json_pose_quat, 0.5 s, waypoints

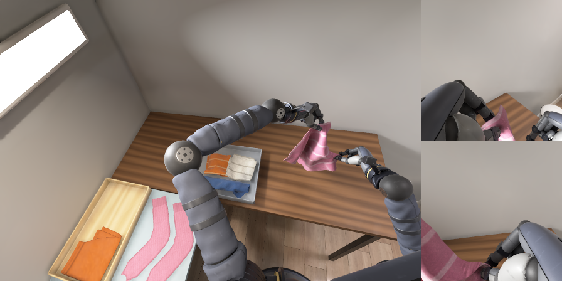R 571 -81 244, 36 61 -70, 91 -40 13, 0, tips 15 42 125, 17 52 126, 6 45 63, -10 43 56, -22 41 51. L 592 19 380, -14 -61 -78, -91 39 -14, 0, tips 14 -43 122, 17 -53 124, 6 -45 63, -10 -43 56, -22 -42 51. Base. Camera 54 213 972, 58 24 -78, 21 -97 -14
{"right": {"position": [0.571, -0.081, 0.244], "rotation": [0.158, -0.758, -0.527, -0.350], "gripper": 0.000, "thumb": [0.015, 0.042, 0.125], "index": [0.017, 0.052, 0.126], "middle": [0.006, 0.045, 0.063], "ring": [-0.010, 0.043, 0.056], "little": [-0.022, 0.041, 0.051]}, "left": {"position": [0.592, 0.019, 0.380], "rotation": [0.238, 0.500, -0.798, 0.236], "gripper": 0.000, "thumb": [0.014, -0.043, 0.122], "index": [0.017, -0.053, 0.124], "middle": [0.006, -0.045, 0.063], "ring": [-0.010, -0.043, 0.056], "little": [-0.022, -0.042, 0.051]}, "base": [0.000, 0.000, 0.000]}

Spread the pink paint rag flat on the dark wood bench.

{"right": {"position": [0.561, -0.045, 0.247], "rotation": [0.223, -0.772, -0.437, -0.404], "thumb": [0.019, 0.073, 0.108], "index": [0.023, 0.020, 0.108], "middle": [0.006, 0.044, 0.063], "ring": [-0.010, 0.042, 0.056], "little": [-0.021, 0.041, 0.051]}, "left": {"position": [0.584, -0.001, 0.410], "rotation": [0.264, 0.453, -0.829, 0.196], "thumb": [0.019, -0.067, 0.111], "index": [0.021, -0.030, 0.111], "ring": [-0.011, -0.043, 0.056]}}
